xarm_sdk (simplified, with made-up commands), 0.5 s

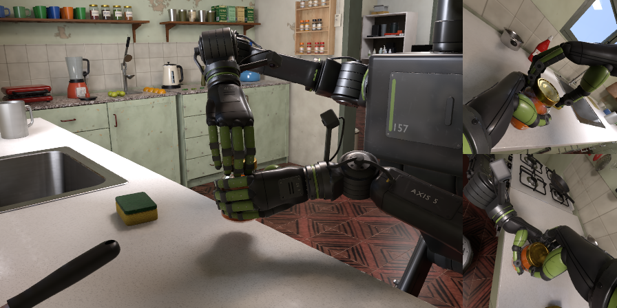R 488 -125 135, -3 -2 -100, 47 88 -3, 53, tips 15 13 124, 21 81 125, 4 81 125, -12 76 122, -28 78 109. L 495 -145 96, 18 -96 -20, -98 -18 0, 49, tips 14 -9 124, 20 -73 125, 4 -74 125, -13 -79 121, -28 -81 109. Camera 915 408 333, -59 -77 -26, -79 61 -2
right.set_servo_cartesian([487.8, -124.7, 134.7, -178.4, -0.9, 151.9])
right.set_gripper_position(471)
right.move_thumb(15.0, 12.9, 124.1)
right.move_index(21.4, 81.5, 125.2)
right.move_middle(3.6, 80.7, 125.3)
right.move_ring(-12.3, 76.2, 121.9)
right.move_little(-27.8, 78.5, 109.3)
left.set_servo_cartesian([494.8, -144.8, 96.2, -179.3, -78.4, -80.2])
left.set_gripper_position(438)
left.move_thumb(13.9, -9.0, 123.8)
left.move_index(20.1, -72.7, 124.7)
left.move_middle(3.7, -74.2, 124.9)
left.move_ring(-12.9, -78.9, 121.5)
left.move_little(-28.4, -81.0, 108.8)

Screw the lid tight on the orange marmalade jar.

right.set_servo_cartesian([489.3, -125.2, 134.3, -178.0, 0.7, 111.9])
right.set_gripper_position(338)
right.move_thumb(19.0, 53.1, 113.1)
right.move_index(20.4, 57.5, 121.2)
right.move_middle(4.6, 66.7, 122.3)
right.move_ring(-12.4, 74.2, 121.9)
right.move_little(-27.8, 75.5, 109.4)
left.set_servo_cartesian([493.9, -145.6, 97.2, -179.3, -78.2, -80.3])
left.set_gripper_position(305)
left.move_thumb(14.6, -42.3, 119.0)
left.move_index(19.8, -51.3, 119.5)
left.move_middle(4.1, -61.7, 120.6)
left.move_ring(-12.3, -73.1, 120.5)
left.move_little(-28.3, -78.6, 109.2)
